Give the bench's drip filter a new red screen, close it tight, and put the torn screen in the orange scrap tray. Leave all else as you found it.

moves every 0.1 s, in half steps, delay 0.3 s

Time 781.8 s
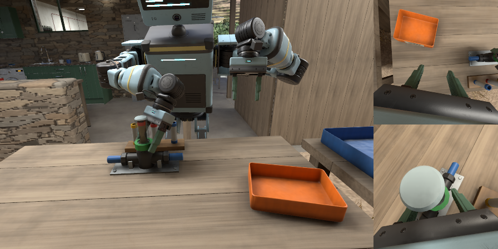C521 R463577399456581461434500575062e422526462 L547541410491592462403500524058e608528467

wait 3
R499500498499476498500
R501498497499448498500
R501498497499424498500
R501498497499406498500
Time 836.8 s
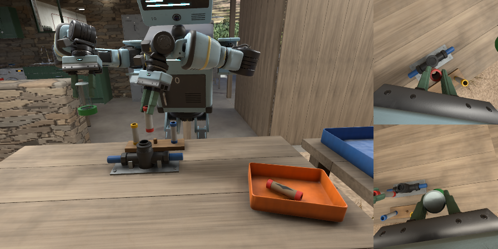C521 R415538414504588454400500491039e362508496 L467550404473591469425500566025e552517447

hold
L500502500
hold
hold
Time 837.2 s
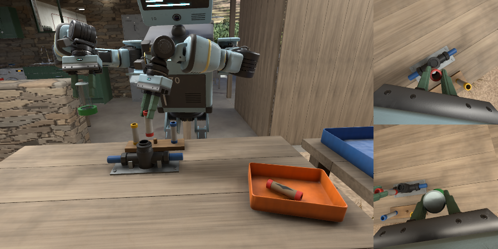C521 R415538414504588454400500491039e362508496 L467551404472591469425500566025e552518447

hold
L496500493
L490500485
L485502477
L483506473
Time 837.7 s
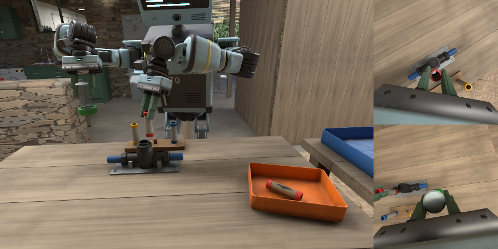C521 R415538414504588454400500491039e362508496 L467551403473591469425500566025e552518447

L487510480
L492516491
L498520497
L500520500
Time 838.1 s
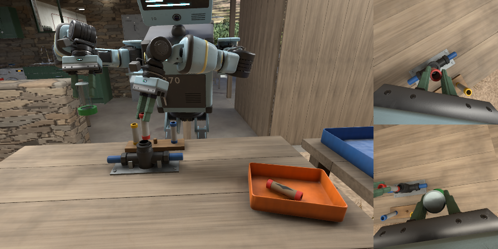C521 R415538414504588454400500491039e362508496 L463552398473591469425500566025e546518447

L500518500
L500514500
L500508500
hold
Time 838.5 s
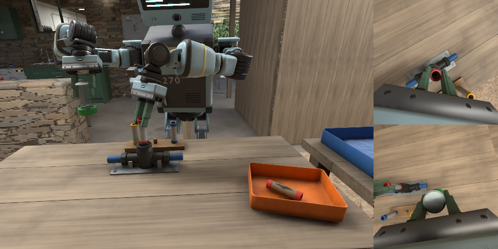C521 R415538414504588454400500491039e362508496 L463557398472591469425500566025e546520447

hold
L500506500502500499524
hold
hold
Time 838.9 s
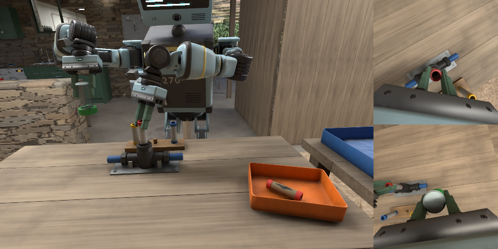C521 R415538414504588454400500491039e362508496 L463557398472591469425500566026e546520447

hold
L501498502
L502488503
L506472506
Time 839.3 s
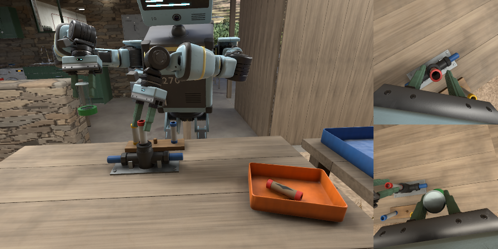C521 R415538414504588454400500491039e362508496 L463558398473591469425500566049e546520447

L512446511
L521426517
L542428520500494500500
R503500501 L567440518500490500503e562466500
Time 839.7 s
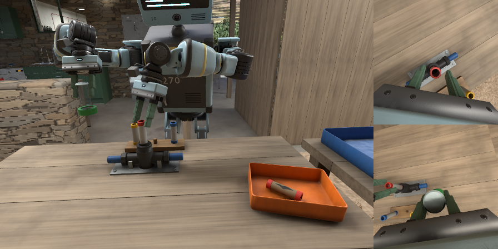C521 R415538414504588454400500491039e362508496 L465549400473591469425500566049e548517447

R514498496500498500500 L591468515502486499500
R529498490500494500500 L603492512502482499500
R555498481500486500500 L608504511502482499500
R579496475500480500500 L609502510502482499500
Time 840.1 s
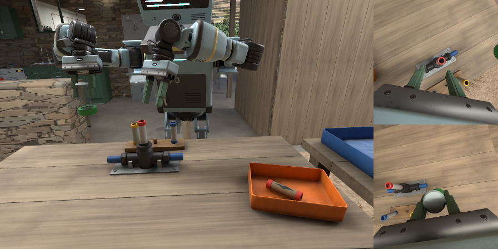C521 R417538413505588454401500489039e363507495 L481539404476591467420500559052e561511447

R595494469500478500500 L609502510503480501500
R604494465500476500500 L609504510503480501503
R607498466500474500500 L608502511502482499500
R603500468497474499500 L608500511502482499500
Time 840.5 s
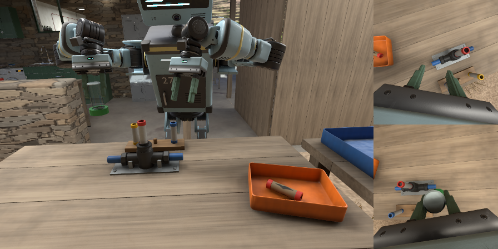C521 R432537408511589455403500477039e372507485 L502539406480591464413500549052e581513451

R596504468497476499500 L608502511502482499500
R585506473500480500500e564494463 L605504510502482499500
R562506481500486500500 L599502509502482499500e564498547
R536502489499492498500 L589500509502484499500e557494547
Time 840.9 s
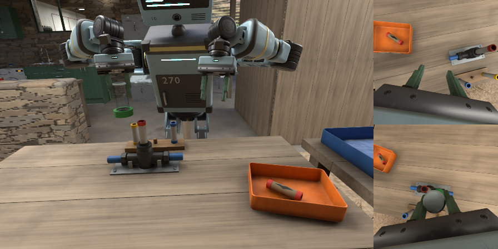C521 R455537401519588457409500459039e387507473 L526540408485592463407499536055e600514460

R516500495499496498500 L562498507501488497500
R503500498 L535500506
R499502498 L517502501500498500500
L509502499500498500500
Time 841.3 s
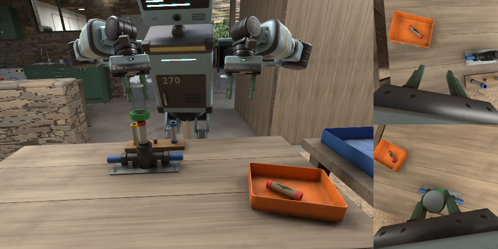C521 R465538398523588459412500452039e394506469 L546540410491592462403500524055e612514469

hold
hold
hold
R500512500
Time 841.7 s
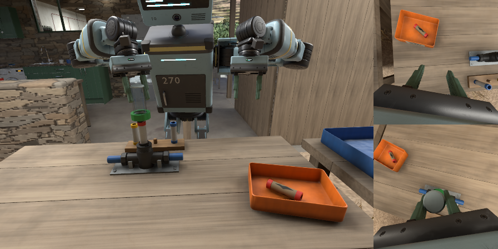C521 R464538397523588459412500452039e394506469 L547540410491592462403500523055e613514471

R500524500
R500538500
R500548500
R500562500
R499564498
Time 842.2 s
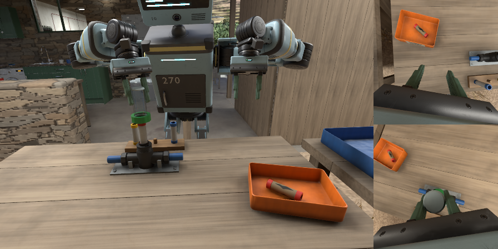C521 R464542397523588459412500452039e394509469 L547540410491592462403500523055e613514470

R500554500
R500538500
R500530500
R500526500
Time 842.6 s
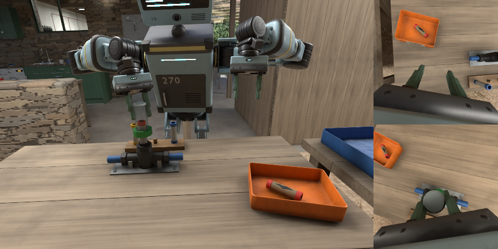C521 R464555397523588459412500452039e393516470 L547540410491592462403500523055e613514470

R500522500
R500518500
hold
hold
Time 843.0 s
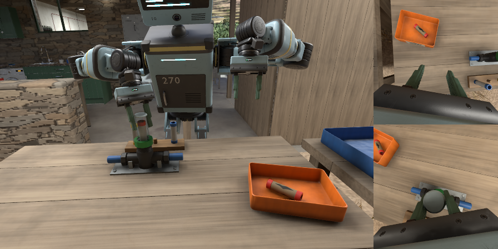C521 R464562397523588459412500452039e393519470 L547540410491592462403500523055e613514470

R500504500
hold
R500504500502500499527
hold
R500502500500500500500
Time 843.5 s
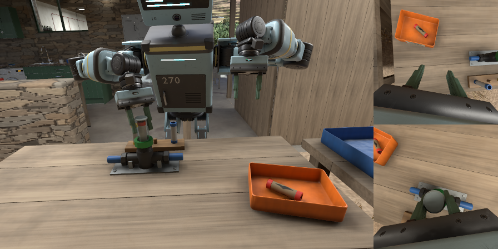C521 R464563397523588459412500452040e393519470 L547540410491592462403500523055e613514470

L500498500
R500500500500498500500
R500502500499492498500
R499508503496482498500
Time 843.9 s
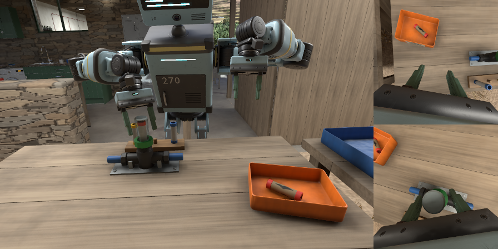C521 R464564397523588459412500452066e393519470 L547540410491592462403500523055e613514470

R501516504492464495500
R499522506490450492505
R496528505492442491500
R498528504492440491507
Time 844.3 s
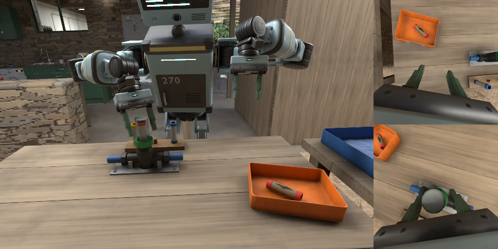C521 R465566398531587461421500439066e390522471 L547540410491592462403500523055e613514470

R499530503493438493500
R498528504496442493500
R499522503497456495500
R499516503499472498471
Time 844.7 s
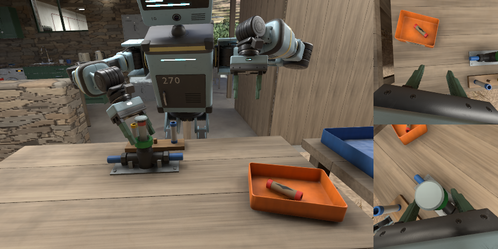C521 R464572399551582475456500410073e388529474 L547540410491592462403500523055e613514470

R500506500500488500500
R500502500500496500500
hold
hold
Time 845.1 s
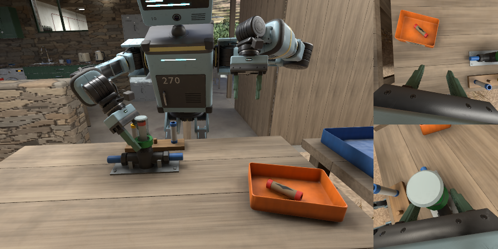C521 R464575400557581487478500403059e391533472 L547540410491592462403500523055e613514470

hold
R499500498500524500500
R499502498500546500500
R499502498500558500500
R499502498501564502500
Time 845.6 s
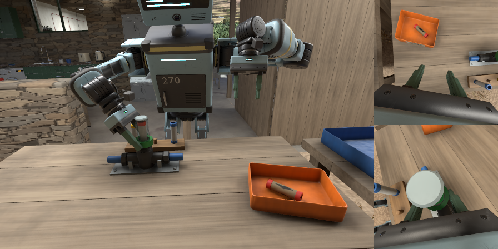C521 R464575400557581486476501403058e390533473 L547540410491592462403500523055e613514470

R499502498501566502500
R498502497500566500500
R498504497502566499500
R498504497503570501500
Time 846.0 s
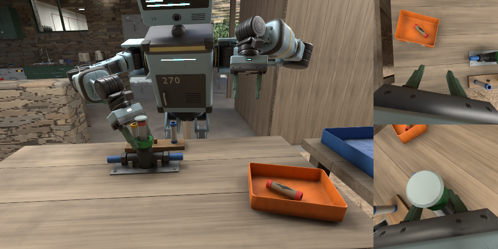C521 R464575399545581462435500424058e385530476 L547540410491592462403500523055e613514470

R498504497503578501500
R496504498502586499500
R496506498502588499500
R496506498502588499500
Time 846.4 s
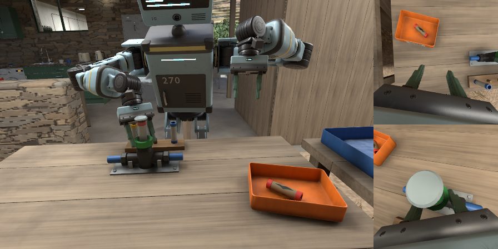C521 R464575399520581444406500466058e390530473 L547540410491592462403500523055e613514470

R496506498503590498500
R497506499503592498500e600492473
R497506499503592498500e601470475
R497506499503586498500e598464482
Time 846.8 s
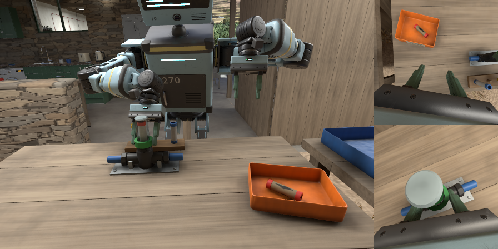C521 R463575399476580445408500539058e408532466 L547540410491592462403500523055e613514470

R497506499502580499500
R499506498502574499500
R499506498501566497500
R500506500501552497500
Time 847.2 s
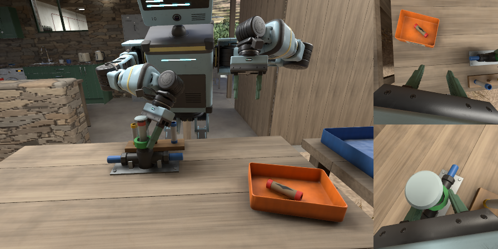C521 R463575399448580471451500587058e429527462 L547540410491592462403500523055e613514470

R500506500501530497500
hold
hold
hold
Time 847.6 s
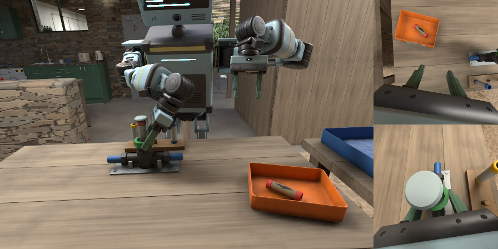C521 R463575400441580491486500599058e445526463 L547540410491592462403500523055e613514470

R501506497501500497512
hold
hold
hold
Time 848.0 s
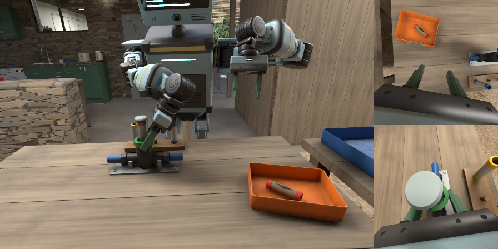C521 R463575399441580493488500599068e446526463 L547540410491592462403500523055e613514470

R501500502502494499500
R501498502500474500500
R500498500500454500500
R497500499500438500500
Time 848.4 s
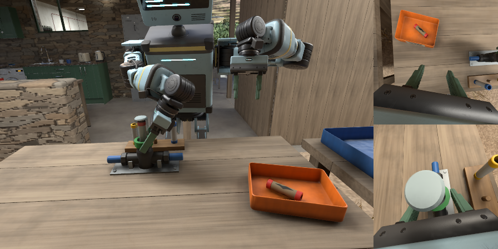C521 R463576399442581492486500599070e445526463 L547540410491592462403500523055e613514470

R499502498500428500500
R502500499500420500500
R502500499500412500500
R502500499500408500500
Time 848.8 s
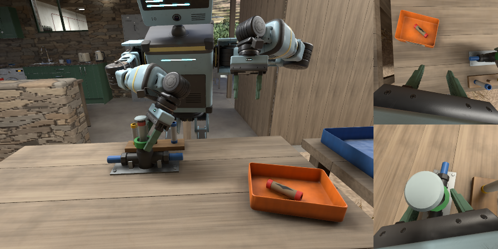C521 R463576399454581464438500579070e426527462 L547540410491592462403500523055e613514470

R503500501500406500500e397486525
R503500501500404500500
R504500499500404500500
R504500499499410498500e426488534
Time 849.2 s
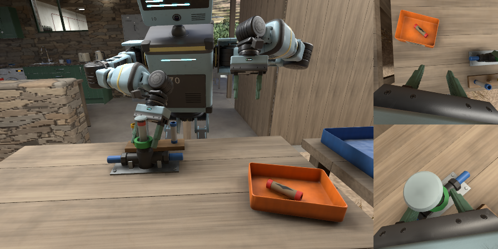C521 R463576399488581442402499520070e404525466 L547540410491592462403500523055e613514470

R503500501501420497500
R502498499500428500500e463486520
R502500499500432500500
R502498499499436498500
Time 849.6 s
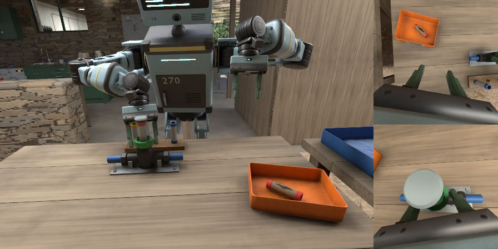C521 R463576399525581447410500457070e388522473 L547540410491592462403500523055e613514470

R503498501499440498500
R501500502498440501500
R501500502498438501500
R501500502500438500500e530538488
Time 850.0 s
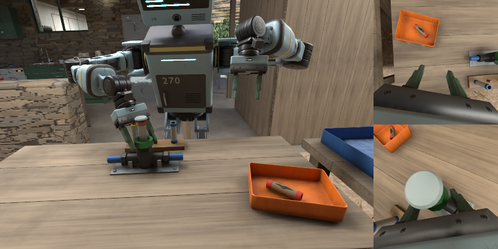C521 R464576399547581465440500420070e384523475 L547540410491592462403500523055e613514470

R501500502500434500500e548550483
R501502502498426501500
R501502502498424501500
R501500502497432499500
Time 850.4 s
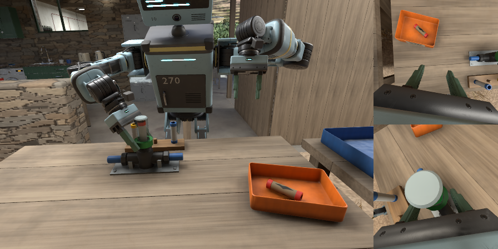C521 R464576399558581492485501401070e391531472 L547540410491592462403500523055e613514470

R499502503497444499474
R498502501498468501500
hold
hold
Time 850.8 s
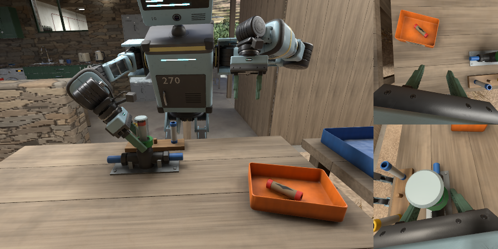C521 R464576400556581518531500405062e409529465 L547540410491592462403500523055e613514470

R496500498501504502500
R496500498501522502500
R498500497501546502500
R498500497501564502500
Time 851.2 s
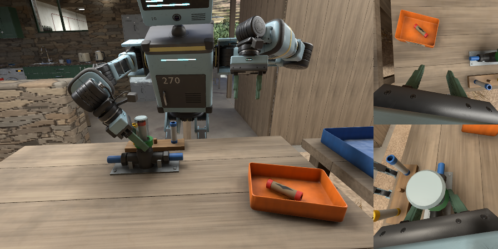C521 R464576400556581519532500405058e412529464 L547540410491592462403500523055e613514470

R496500498501576502500
R496500498503576501500e429506534
R496500498502572499500
R496500498502568499500
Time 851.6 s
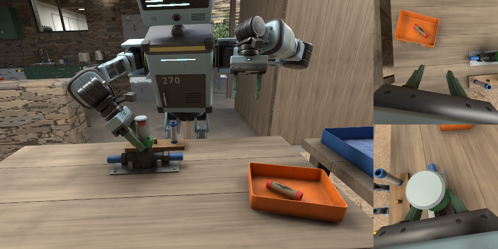C521 R464576400558581493489499401058e394532471 L547540410491592462403500523055e613514470

R496500498502568499500e477496513
R497500499502566499500
R497502499502566499500
R497502499503568498500
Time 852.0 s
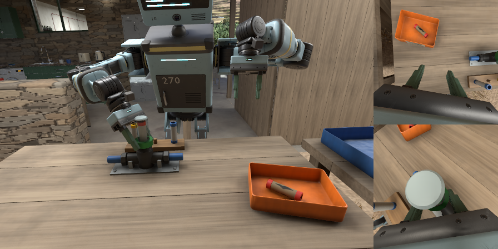C521 R464576399546581464440499420058e385531475 L547540410491592462403500523055e613514470

R497502499503572498500
R497502499503574498500
R497502499503582498500
R497504499503592498500
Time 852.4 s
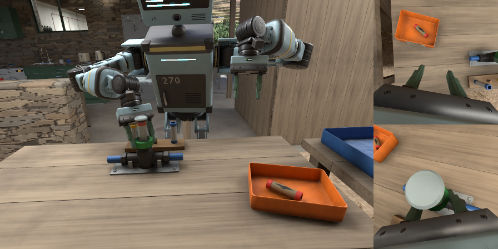C521 R464576399518581444406499467058e388531474 L547540410491592462403500523055e613514470

R497504499502596496500
R497504499501596497500
R498504501502594496500e601482472
R498504501502594496500e601458475
